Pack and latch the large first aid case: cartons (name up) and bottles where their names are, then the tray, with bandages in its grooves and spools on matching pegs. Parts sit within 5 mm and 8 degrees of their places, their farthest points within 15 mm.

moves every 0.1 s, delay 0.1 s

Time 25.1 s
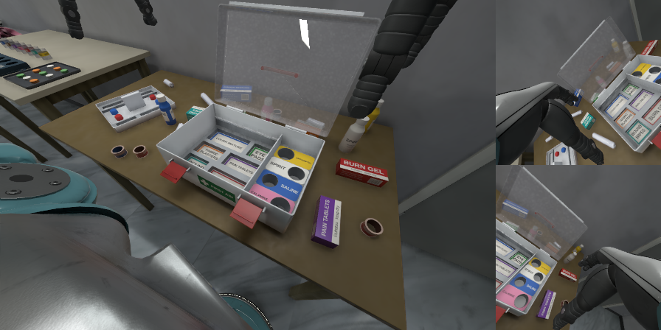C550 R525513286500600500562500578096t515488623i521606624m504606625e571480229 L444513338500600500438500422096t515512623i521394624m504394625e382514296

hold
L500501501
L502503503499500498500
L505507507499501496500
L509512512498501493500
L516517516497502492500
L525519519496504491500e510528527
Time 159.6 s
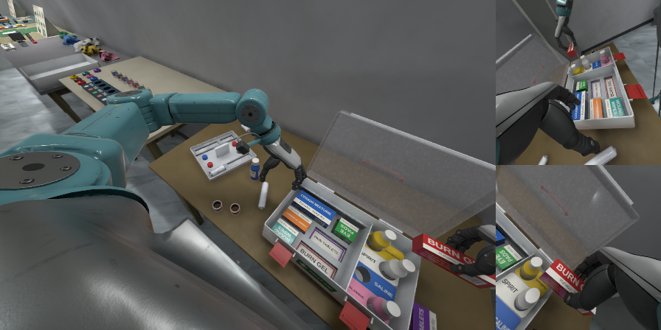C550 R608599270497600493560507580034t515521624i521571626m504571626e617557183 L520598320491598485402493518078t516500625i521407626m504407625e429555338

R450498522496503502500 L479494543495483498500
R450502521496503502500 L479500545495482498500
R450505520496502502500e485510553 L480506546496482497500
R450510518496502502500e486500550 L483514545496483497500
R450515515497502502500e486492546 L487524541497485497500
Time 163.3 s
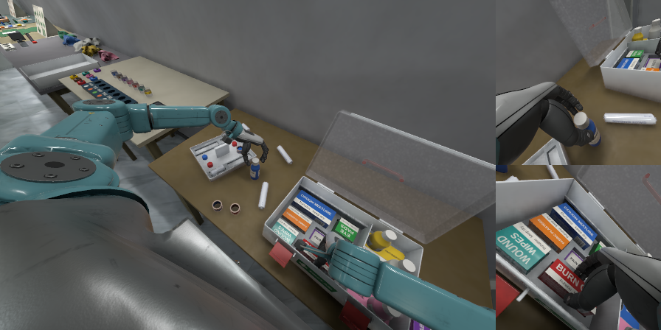C550 R551637276486598483564522573036t515520625i521571625m504571626e602576224 L506620356511595471407500464043t515482624i521425625m504424625e415557332

Rt500499500i500502500m500502500
Rt500498500i500503500m500503500
Rt500497500i500503500m500503500
Rt500497500
Rt500499500
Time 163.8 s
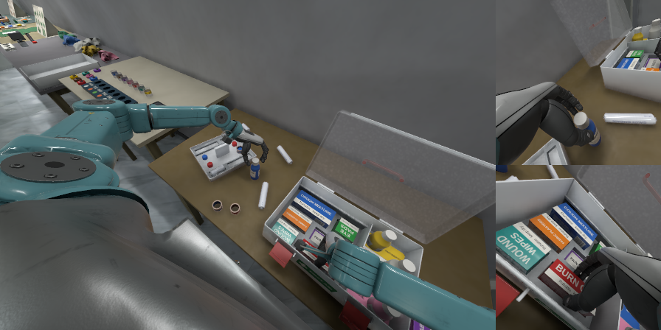C550 R551637276486598483564522573043t515517625i521575625m504575626e602576224 L506620356511595471407500464043t515482624i521425625m504424625e415557332

Ri500501500m500501500
R500495501i500501500
R502486502e504491504
R506478505500497500500e508484503
R513474507500493499500t500501500e512480499
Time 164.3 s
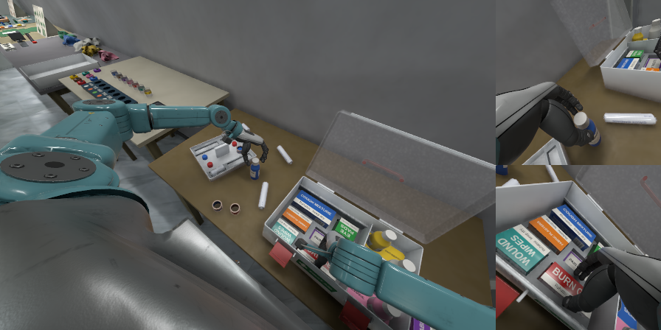C550 R551636276486598483564522573045t515515625i521576625m504576626e602574224 L506620356511595471407500464043t515482624i521425625m504424625e415557332

R520471508501488499500e517475492
R527469507502484499500t500501500e521471484
R531469505502482499500t500501500e522469477
R532471502502482499500
R532473499502481499500
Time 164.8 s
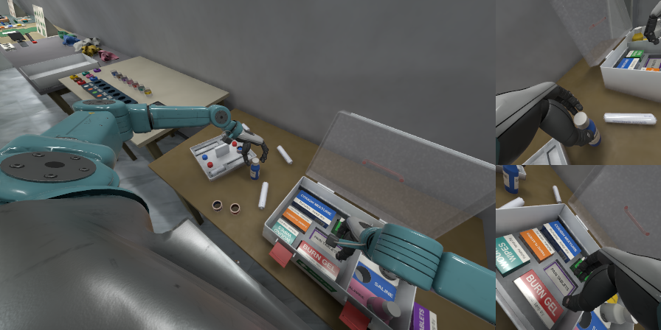C550 R561621280491598483549519585045t515516625i521576625m504576626e611561218 L506620356511595471407500464043t515482624i521425625m504424625e415557332

R532476496502481499500
R532478494502481499500
R532481492502481500500
R531484490503481500500
R531486487503482500500
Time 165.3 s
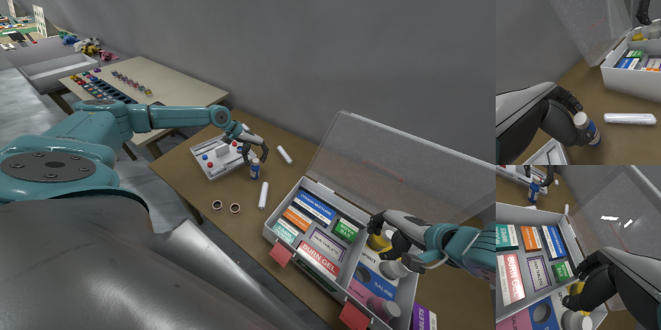C550 R580607278498599485514515598044t515517625i521576625m504576626e619549200 L506620356511595471407500464043t515482624i521425625m504424625e415557332

R531489484502481500500
R530492481502481500500
R529496479502481500500
R527499476502481500500
R524504473502481500500
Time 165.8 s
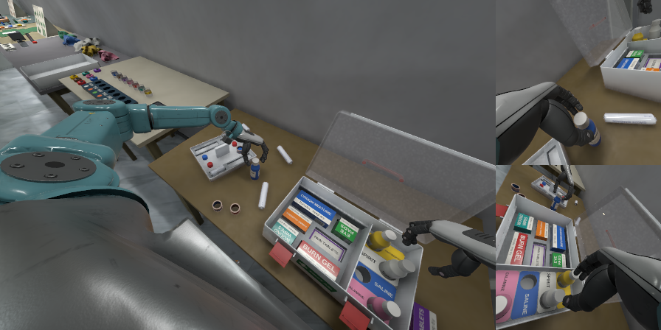C550 R595602270501599490483510598044t515517625i521576625m504576626e619544181 L506620356511595471407500464043t515482624i521425625m504424625e415557332

R521509470502481500500
R517514469502480501500
R512518468502480501500
R507523469502481501500
R503527469501481501500
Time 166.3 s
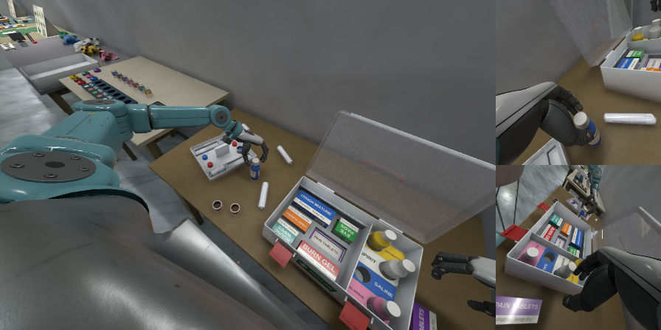C550 R606607254503600496448505585044t515517625i521576625m504576626e615544167 L506620356511595471407500464043t515482624i521425625m504424625e415557332

R499531471501481501500
R496535473501481502500
R494536477501482502500
R494534484501485501500e502507507
R495525491501490500500
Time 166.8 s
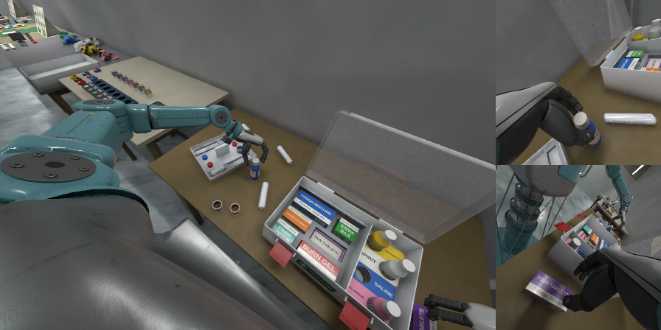C550 R605624239500600499422501563044t515517625i521576625m504576626e613547164 L506620356511595471407500464043t515482624i521425625m504424625e415557332

R498512497500495500500
R499504499
R500501500
hold
hold
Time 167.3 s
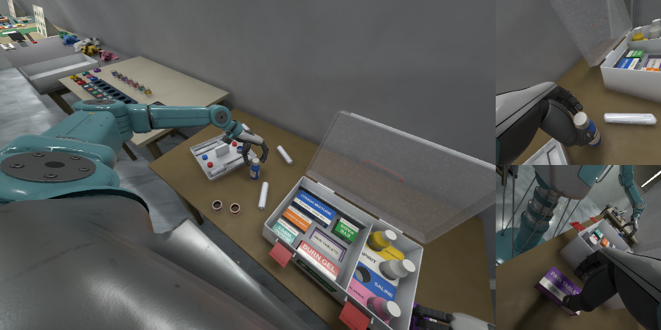C550 R604630236500600499417500555044t515517625i521576625m504576626e614548166 L506620356511595471407500464043t515482624i521425625m504424625e415557332

Lt500495500i500504500m500505500
hold
Lt500495500i500504500m500505500
Lt500496500i500504500m500505500
Lt500496500i500504500m500505500
Lt500496500i500504500m500505500
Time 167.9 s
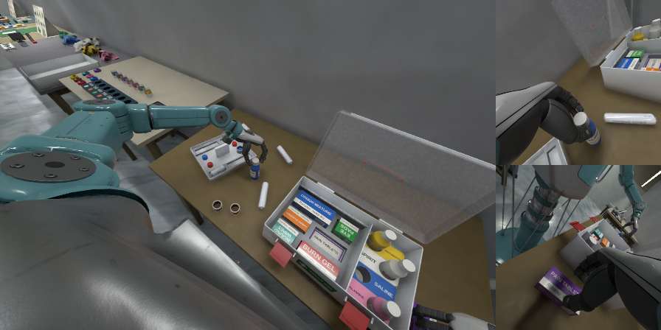C550 R604630237500600499417500555044t515517625i521576625m504576626e614548166 L506620356511595471407500464030t515476625i521430625m504431625e415557332

Lt500495500i500504500m500505500
Lt500495500i500504500m500505500
Lt499500500i500504500m499500500
Li500504500m500499499
Lt500495499i500501500m500502499
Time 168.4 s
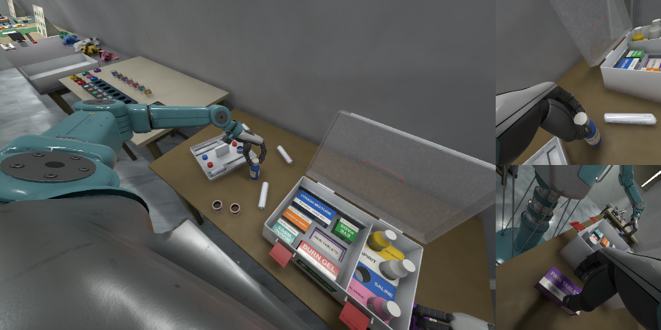C550 R604630237500600499417500555044t515517625i521576625m504576626e614548166 L506620356511595471407500464023t515473625i521435625m504436626e415557332

Lt501490498i500502499m500504499
Lt501491498
Lt501492498i500503499
L500495500t501492498i500504499
L500486499m501504499
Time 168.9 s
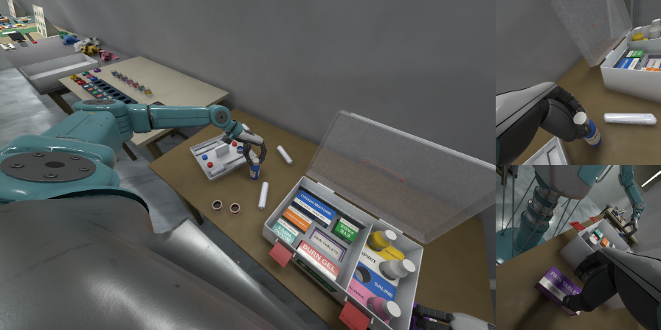C550 R604630237500600499417500555044t515517625i521576625m504576626e614548166 L506620356511595471407500464021t515471624i521435625m503436625e415557332

L504474497
L510466491
L518462484t500492498i500505499
L524462477t500491497i500506498m500505498
L528465472t501490497
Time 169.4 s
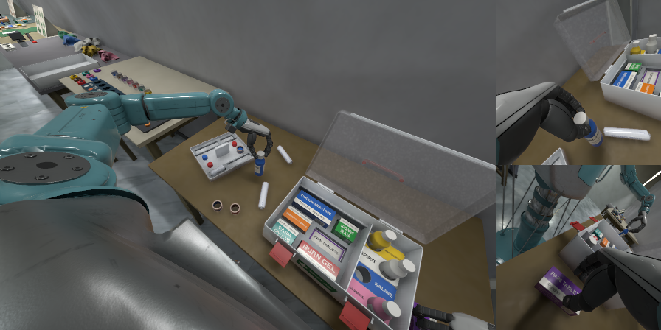C550 R604630237500600499417500555044t515517625i521576625m504576626e614548166 L510607353511595471407500464021t516471624i521436625m504436626e415553333

L531468468
L533472466500501499500
L534476463501501499500e526498511
L533479462502501499500
L533481461502501498500
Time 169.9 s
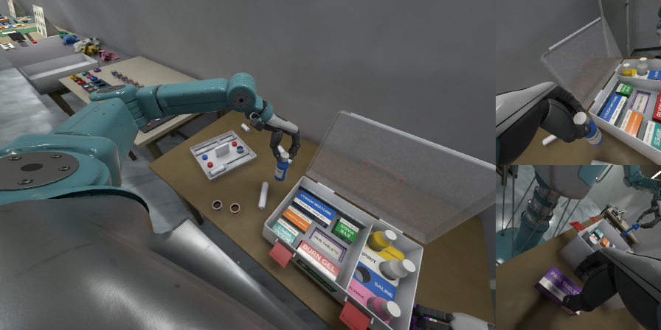C550 R604630237500600499417500555044t515517625i521576625m504576626e614548166 L526591335511595472406501465020t516471624i521436625m504436625e425552338

L534484460
L534486459501501498500
L534489458502501498500
L534491458502501498500
L533493458502501498500e550501498
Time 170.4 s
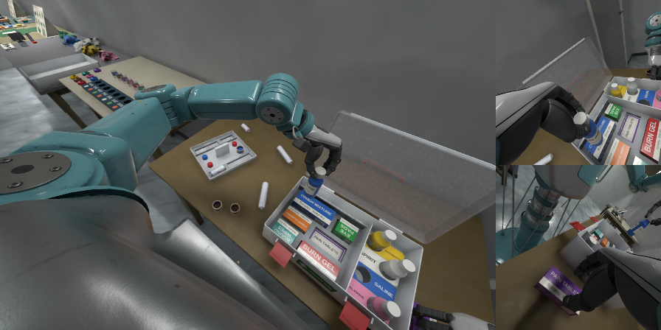C550 R604630237500600499417500555044t515517625i521576625m504576626e614548166 L546582312514596475406505467020t516471624i521436625m504436625e446554342

L533495457502500498500e551500495
L532497456502500498500e552501490
L532499455502501498500e551503485
L531503455502501498500e550504481
L529507455e547506478
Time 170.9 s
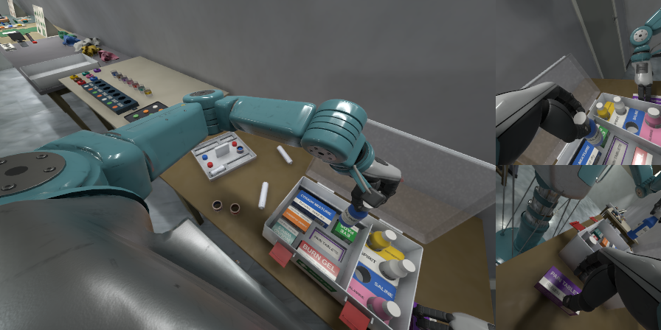C550 R604630237500600499417500555044t515517625i521576625m504576626e614548166 L563581289517596479406509468020t516471624i521436625m504436625e474555337

L526513456e542508475
L523519456500501499500e537511473
L517526462
L511533471500500499500
L504535481
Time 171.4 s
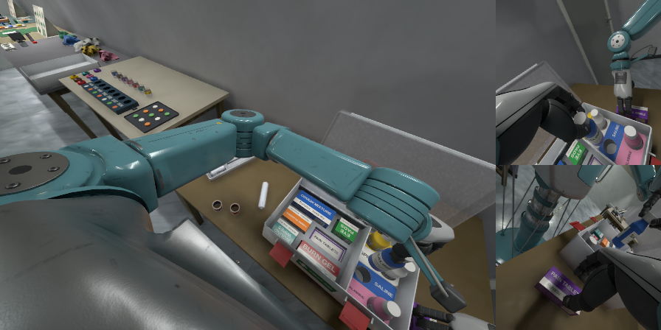C550 R604630237500600499417500555044t515517625i521576625m504576626e614548166 L575590267517596479405510469020t516471624i521436625m504436625e495560325

L500534490
L499526497t501492498i499505499m500505498
L499514500t501493499i499503499
L500504500
L500501500i500504499
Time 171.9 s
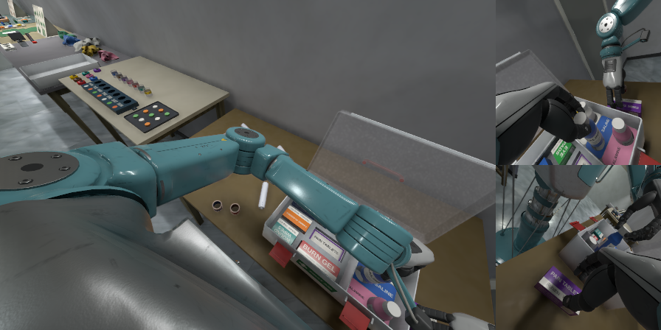C550 R604630236500600499417500555044t515517625i521576625m504576626e614548166 L576603263518596479406511469020t516471624i521436625m504436625e495569320

hold
hold
hold
R499510499501500500500t500495500i500505500m500505500 L500506500503499500500e503497499
R499519498t500492500i500509500m500508500 L501511500505499500500e504499496
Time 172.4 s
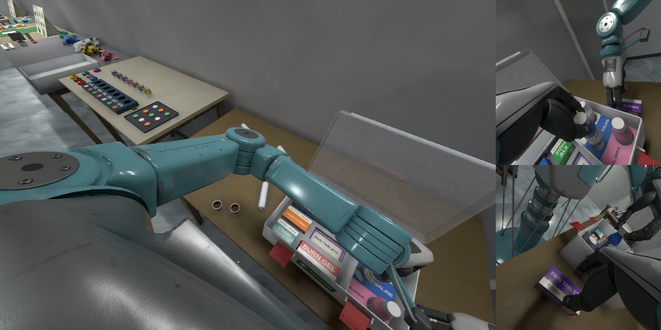C550 R604630236500600499417500555044t515517625i521576625m504576626e614548166 L576604263518596479406511469020t516472625i521436625m504437625e495569320

R500521498 L501513500
R500518499 L500512500
R499510500 L499508499t499491498
L499504499500500501500t499490497i500505498
R500500500 L501504501498500503500t500489497m501505498
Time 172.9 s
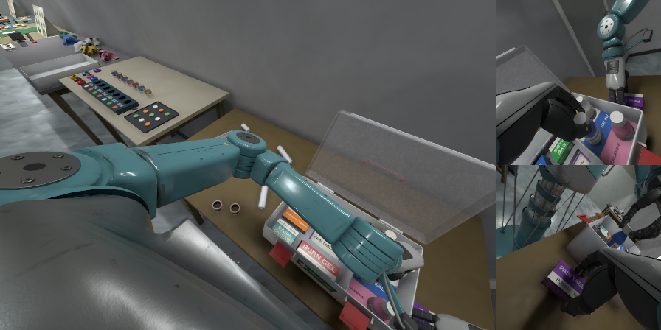C550 R604639236500600500417500556060t515509625i522585625m504584626e614552168 L576610263518597484406512469020t516472625i521436625m504437625e495571318

L504506505496500504500
L506511507494500505500i499505499
L506516507494500505500
L503518504496500503500
L501516501
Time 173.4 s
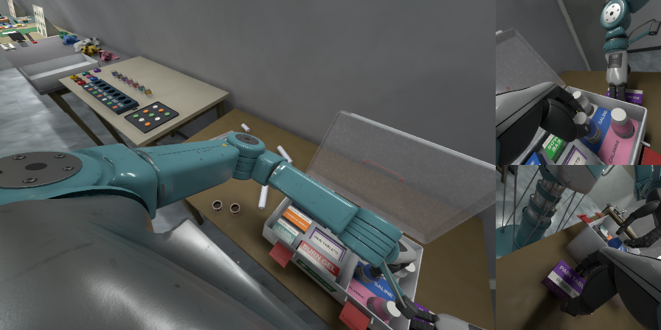C550 R604639236500600500417500556060t515509625i522585625m504584626e614552168 L578616265510596476405502468020t516471624i521436625m504437625e495572318

L500510500
hold
hold
hold
Rt500505500i500495500m500494500 L500500500t500495499i500503499m500503499
Lt499500500i500501500m500501500
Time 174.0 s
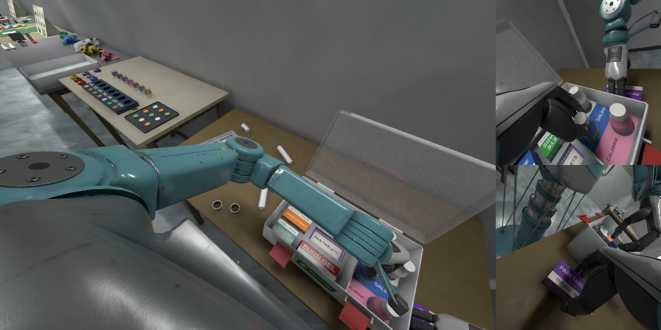C550 R604639236500600500417500556060t515509625i522585625m504584626e614552168 L578619265510596475405502468020t516471624i521436625m504437625e494574317

Rt500505500i500495500m500494500 Lt500501500i500499500m500499500
Rt500504500i500495500m500494500 Lt500501500i500498500m500498500
Rt500504500i500495500m500494500 Lt500501500i500497500m500497500
Rt500504500i500495500m500494500 Lt500502500i500497500m500497500
Rt500499500i500495500m500500499 Lt500503500i500497500m500497500
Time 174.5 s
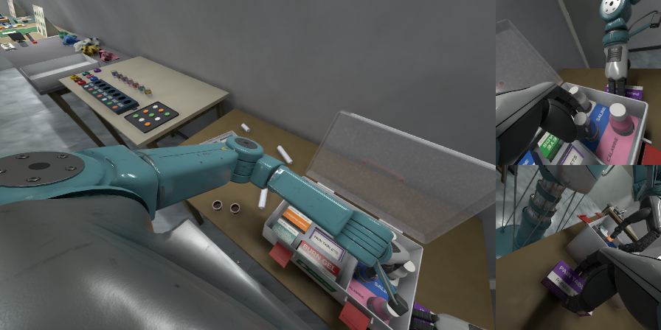C550 R604639236500600500417500556046t515515625i521576625m504575626e614552168 L578619265510596475405502468025t515474625i521433625m504433625e494574317

Ri500498500
Rt500505499m500497499
Rt501511498i499497499m500495499 Lm500499500
Rt501513498i499494499m500494499
Li500499500m500499500
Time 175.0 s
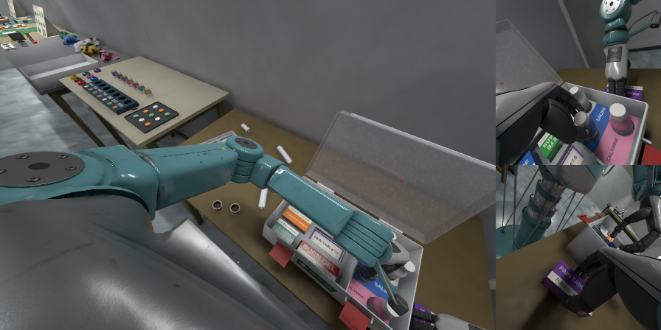C550 R604639236500600500417500556043t516516624i521575625m504574625e614552168 L578619265510596475405502468031t515476625i521431625m504431625e494574317

R500494501i500493499 L500495501
R500485501 L500485501e504490505
R502474502t500510499 L500474501e506484507
R503465503 L499466501
R505458509500501501500 L497459506
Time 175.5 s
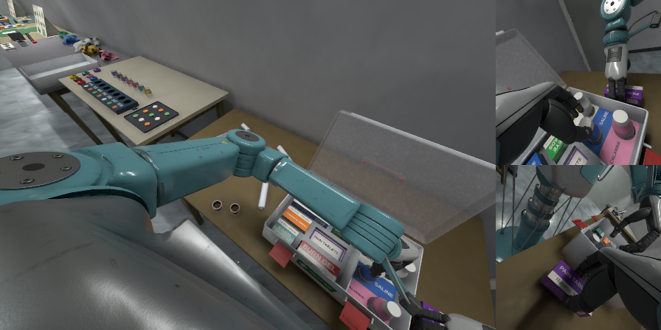C550 R604633236500600500417500556042t516516624i521574625m504573625e614549166 L578613265510596475405502468032t515476625i521430625m504430625e495570319

R507455516500502501500 L495453513
R507455523501507500500 L491452520
R504459529501514500500 L487455527e487472521
R500464531501518501500 L482460533
R496470533502519501500 L479466538501500501500
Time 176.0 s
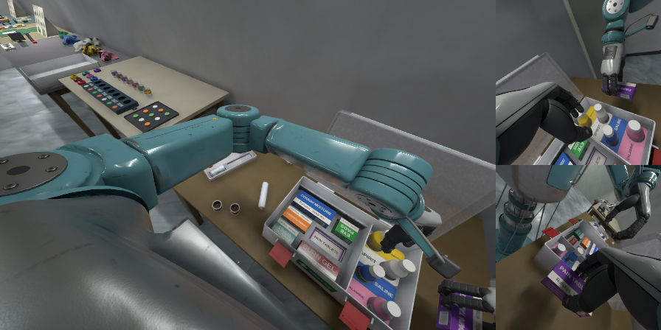C550 R607609248500600501426499567042t516516624i521574625m504573625e614544165 L573587275511596475405502468032t515476625i521430625m504430625e493558327

R493476534502520501500 L478473542502500502500
R490481533502520501500e504495511 L477478545504500502500
R487484532502520500500e505493515 L476483546505499502500
R484488531502520500500 L475488547506499502500
R481491530502520501500 L476493548506499503500
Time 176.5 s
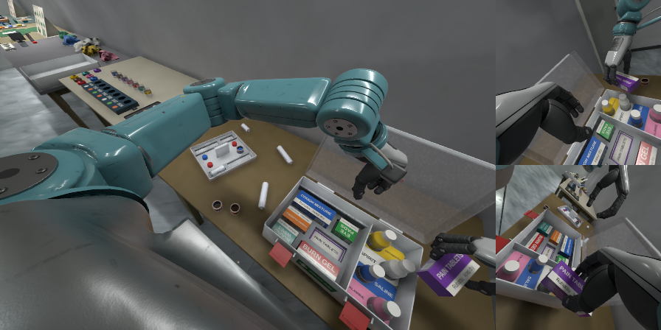C550 R602597265500600504454496589042t516516624i521574625m504573625e617541171 L561575298508598481406502467032t515476625i521430625m504430625e476549338

R479493529502520501500 L476496549506499503500
R476496526502519500500t499511499 L477501549507499503500e465492507
R474499524502519500500 L478504550507499503500
R473502522502520500500 L479507550507499503500
R472505520502521500500 L480512550508499503500
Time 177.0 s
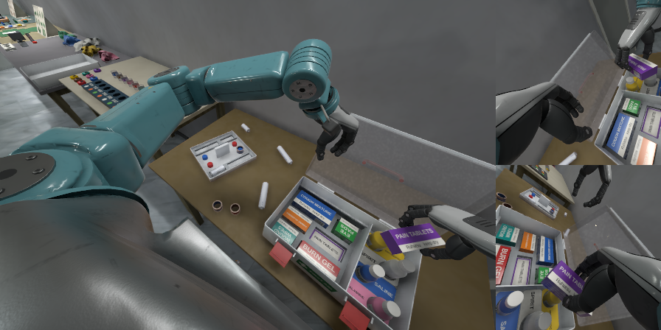C550 R592595278502600507484494598042t515516624i521573625m504573625e619542183 L549574323504600492406501466032t515476625i521430625m504430625e458545343

R470508518502520499500 L482515550508499503500
R469511515502520499500 L484518549508499504500
R469514511502520499500 L486521548507499504500
R469518508502520500500 L489524547507499503500
R470523504502520499500 L491528546508499503500
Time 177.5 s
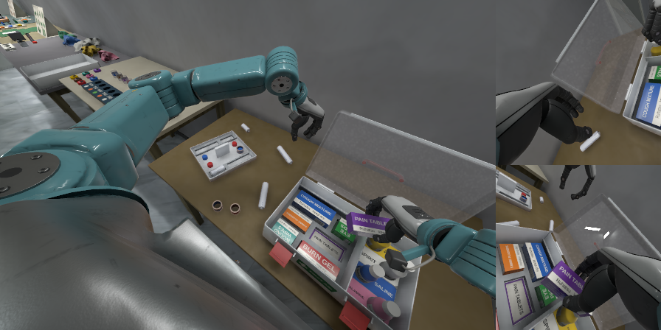C550 R574601287506599508524491597042t514516624i521573625m504573625e618551205 L539584352497600507406500465032t515476625i521430625m504430625e447547343

R472528500501520499500 L494532544508499503500
R476532497501520499500e476532533 L497536541507499503500e503509499
R482537495501519499500e475533525 L500538539507500502500e508510499
R489538496501517498500e477531515 L504541535507500502500
R495537497501514499500e481526508 L507545531507499502500
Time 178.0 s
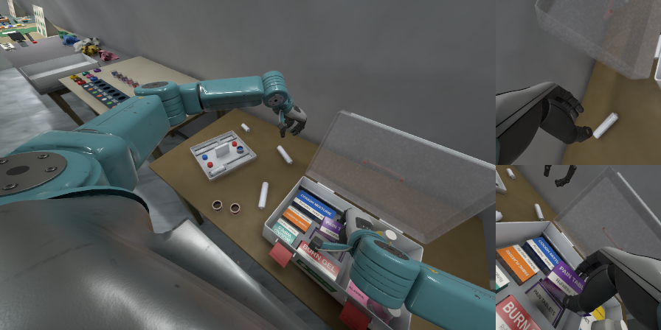C550 R562618287511599507556488582042t514516624i521573625m504573625e607568223 L537602375492598519407500464032t515476625i521430625m504430625e447552342

R499527499501510499500 L510547526506499502500
R500514499 L511550520506499502500
R500505500 L511547514
L508540507502500500500
L505528503
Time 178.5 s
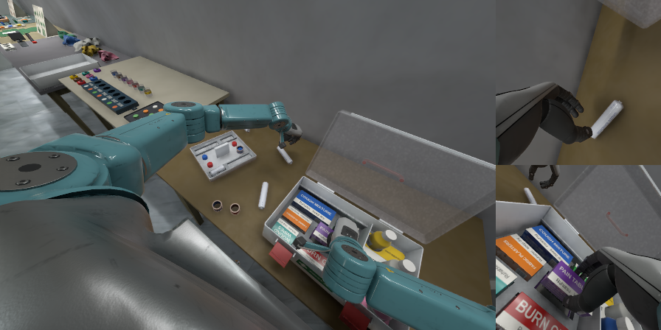C550 R561628286513599507565486575042t514516624i521573625m504573625e600576225 L541627387488595528407499462032t515476625i521430625m504430625e459563339

L503515501501500500500
L502505500
hold
hold
R502505500500500498500 L500508498t500504500i500496501m500496500
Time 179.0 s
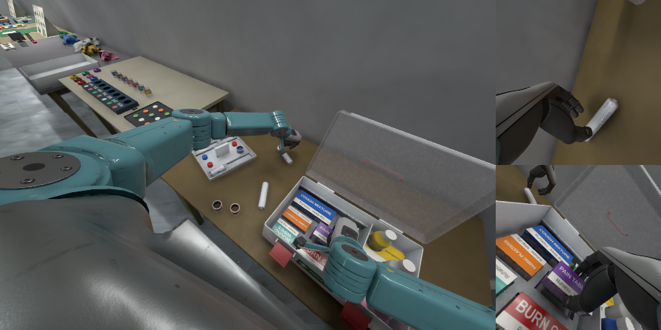C550 R561628286513599507565486575042t514516624i521573625m504573625e601576225 L542632387488595529407500462032t515476625i521430625m504430625e463566337

R503510500501499496500 L500516496500501499500
R502513500501499497500 L501518497i500497500
R500513500 L501515499
R499509501t501511499m500494499 L500513500m500499500
R499504501 L499512500
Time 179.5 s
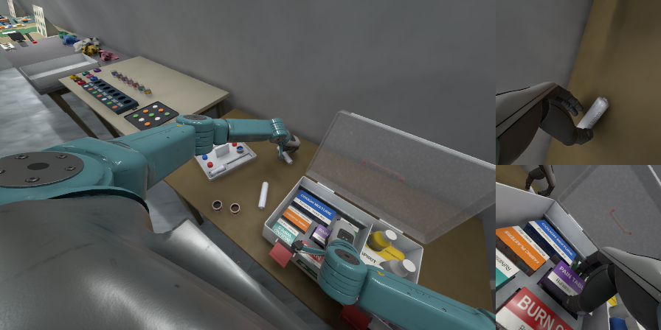C550 R562633286517598508564483575042t514516624i521573625m504573625e599578225 L543640386489595529407500463039t515480625i521426625m504426625e464569335

R500503499502500503500 L500508500
R501503498504500505500
R501502497
R499502498501500502500
R499504499499500502500
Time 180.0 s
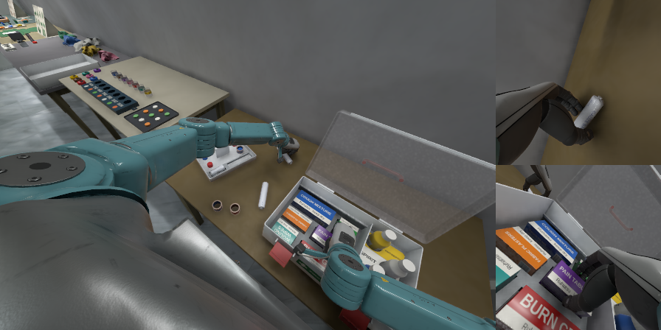C550 R562634286512599511564483575042t515516625i521573625m504573626e600579222 L543642386489595529407500463040t515480625i521426625m504425625e465571334

R501505501498500502500
hold
hold
hold
Rt500506499i500497499m500497499 Lt500493500i500505500m500506500
Rt500501500i500499500m500499500 Lt500489500i500511500m500511500
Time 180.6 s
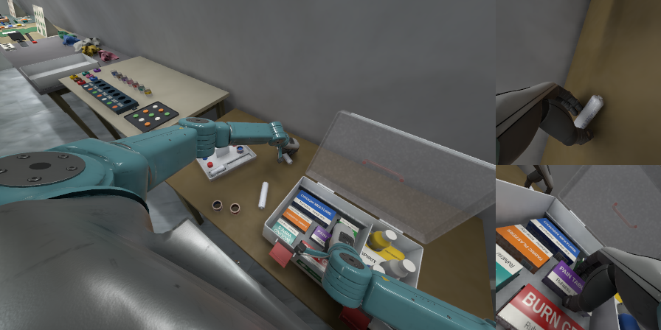C550 R562636286510599510565486575042t515516625i521573625m504573626e600579221 L543642386489595529407500463039t515480625i521426625m504426625e465571334

Rt500499500i500501500m500501500 Lt500496499i500502500m500501500
Rt500499500i500502500m500502500 Lt500496499i500502499m500501499
Rt500498500i500503500m500503500 Lt500497500i500504500m500505500
Rt500498500i500503500m500503500 Lt500498500i500503500m500503500
Rt500496500i500504500m500503500
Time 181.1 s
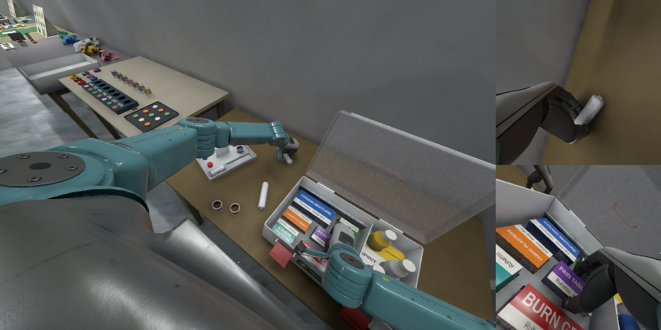C550 R562636286510599510565486575048t515513625i521576625m503576626e600579221 L543642386489595529407500463022t515471624i521435625m504434625e465571334

Rt500499500m500504500 Lt500497499i500502499m500501499
Rt500501500
Ri500501500 Li500502500
R500495499 L500494500500499500500m500501500
R499486499m501500499e503493503 L500485500500498500500
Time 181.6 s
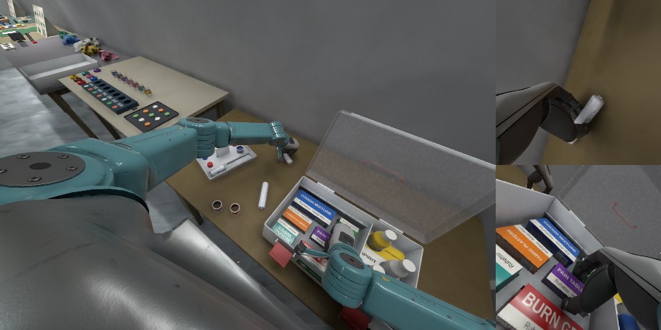C550 R562636286510599510565486575053t515512625i521580625m503580626e600579221 L543642386489595529407500463019t515469624i521436625m504435625e465571334

R502476499t500501499e506488504 L495475501500495499500
R506469500t500501500e509485502 L488468502500490499500e480485510
R515465501e514480497 L478465504500485499500
R526462501e519474489 L471466506499483498500
R535463497500502500500e522472481 L466472507499482498500
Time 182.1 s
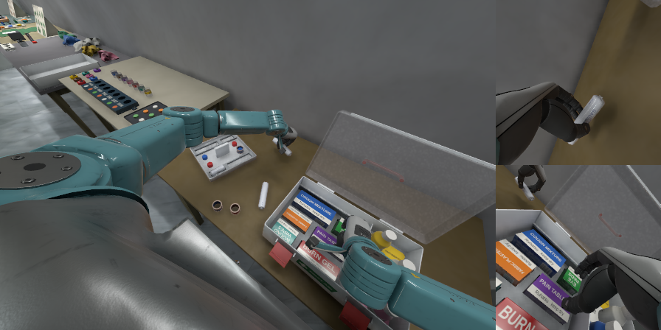C550 R566621286510599510565486575052t515513625i521580625m504580625e605573222 L536627388486595527415502448018t515469624i521437625m504436625e457565338

R541467492499505500500 L464476507500481498500
R544473486499508501500 L463481506501481498500
R546478481499512502500 L463484506501481498500
R545485476498515502500e512482466 L463487506500481498500
R544490472498517502500e510484465 L463489506500481498500
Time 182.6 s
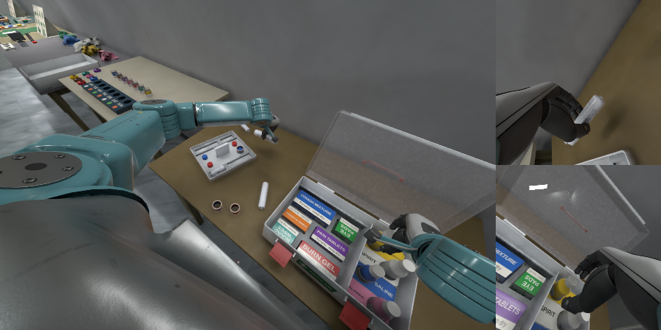C550 R589606279509599507575488565052t515513625i521580625m504580625e615560207 L516616391482596522438506422018t515469624i521437625m504436625e442561339

R542494468499518502500e507487463 L463492506501482498500
R540499464499518502500e504490461 L463493506501482499500
R538503462499518502500e501491460 L463494505501481499500
R535507460498519503500e498492463 L463497505501481499500
R533511459499519503500e496492463 L463498506501481499500
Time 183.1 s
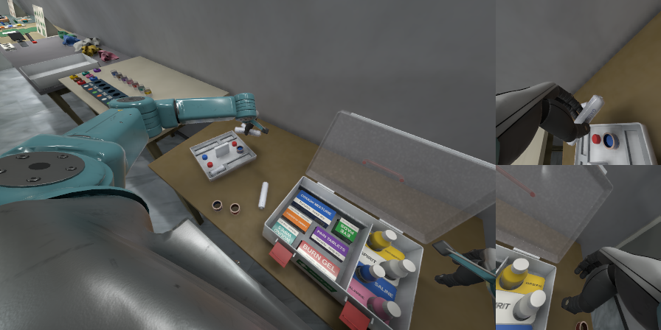C550 R610605260506600502592493537052t515513625i521580625m504580625e618553187 L496612394479596516468509406018t515469624i521437625m504436625e431559338

R531515458499518503500 L462500506502481499500
R527520458499517503500 L462502505502482499500
R524524459500516502500 L462503505502482499500
R520531462500513501500 L461505506502481499500
R515538466500508501500 L461508506502481499500
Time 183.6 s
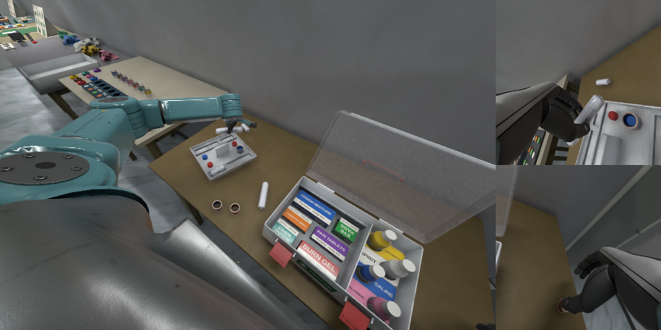C550 R625615238501600501600499507052t515513625i521580625m504580625e615550168 L476613396477597512502513401018t515469624i521437625m504436625e422558335

R509539474500504501500 L461512506502481499500
R504535485 L461515505502481499500
R502526494 L461521505502482500500e495501497
R501514498 L463528505502482500500
R500505500 L471531504502483500500
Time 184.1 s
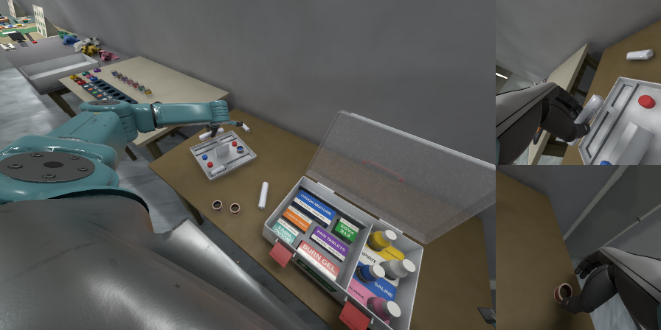C550 R628632228500600500600500501052t515513625i521580625m504580625e612552163 L455621399475597507536516408018t515469624i521437625m504436625e417558333

L482533502502486500500
L491526501501491500500
L497514501501496500500
hold
L500501500500500500500
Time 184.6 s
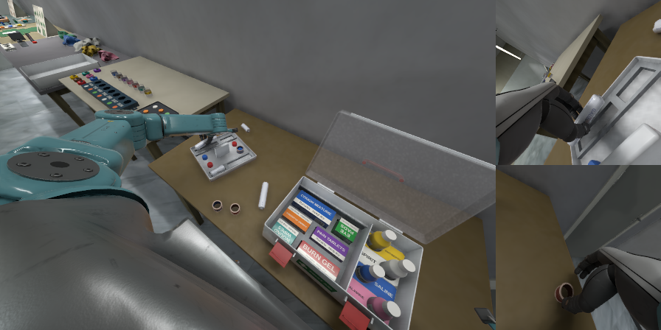C550 R628633228500600500600500501052t515513625i521580625m504580625e612552163 L448634400475597505552518417018t515469624i521437625m504436625e421564332

L500500499
hold
hold
hold
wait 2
L500506501
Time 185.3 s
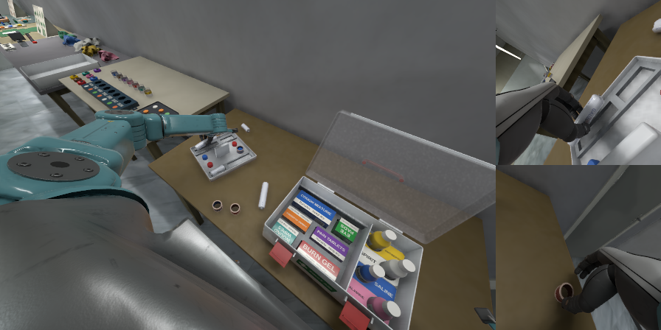C550 R628633229500600500600500501052t515513625i521580625m504580625e612552163 L448634400475597505552518417018t515469624i521437625m504436625e421564332

L501511501
L501512500
L500509500
L497506499501500500500
L496503497
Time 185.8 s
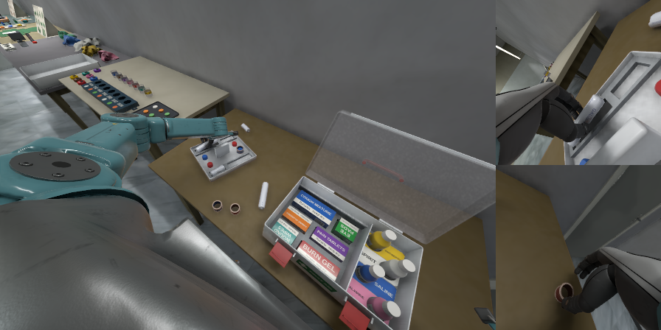C550 R628633229500600500600500501052t515513625i521580625m504580625e612552163 L448638400475597505552518417018t515469624i521437625m504436625e423566332

L496501497
hold
L500500500
hold
hold
hold
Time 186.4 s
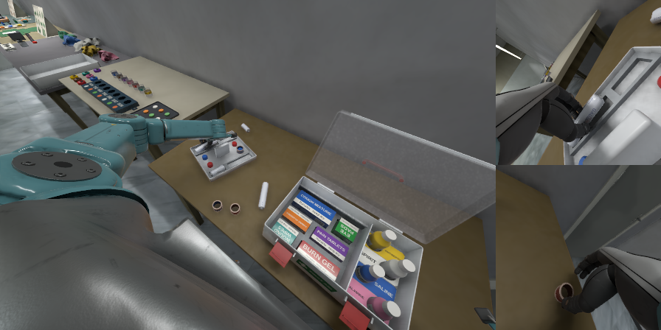C550 R628633229500600500600500501052t515513625i521580625m504580625e612552163 L447639399475597505552518417018t515469624i521437625m504436625e422566332

hold
Lt500501500i500499500m500499500
Lt500503500i500497500m500498500
Lt500505501i500496500m500497500
hold
